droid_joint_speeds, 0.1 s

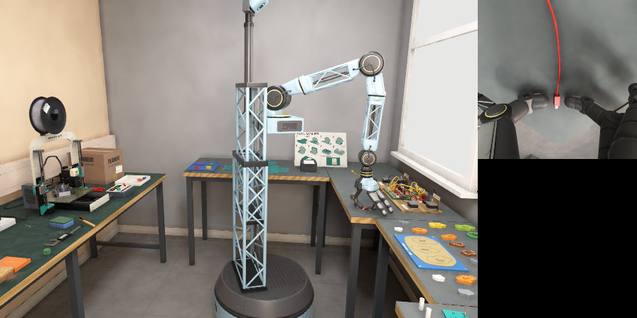R joints 33 66 -3 118 -12 -6 41, 465 -297 5, 2 -5 -100, 45 -89 5, 25, tips 0 -26 158, 30 124 157, 0 22 160, -30 125 157. Torso joints 739. Base. Camera -506 -1774 635, 19 96 -21, 98 -19 0

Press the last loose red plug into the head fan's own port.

[0.00, 0.00, 0.00, -0.01, 0.00, 0.01, 0.00, 0.87, 0.000, 0.006, -0.010, 0.000, 0.000, 0.000, 0.000, 0.000, 0.000, 0.000, 0.000, 0.000, -0.001, 0.000, 0.000, 0.00]
